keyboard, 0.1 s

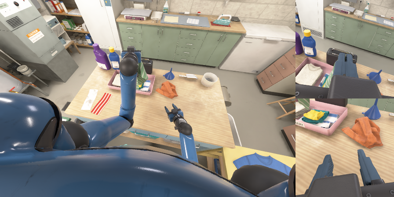R 167 671 340, -21 45 87, 94 -16 30, 51. L -85 344 542, -2 28 96, 100 1 2, 3. Base. Camera 851, 0 85 53, 100 0 0

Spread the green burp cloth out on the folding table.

R> a4 i1 e1 j1 L> d12 s5 e1 x3
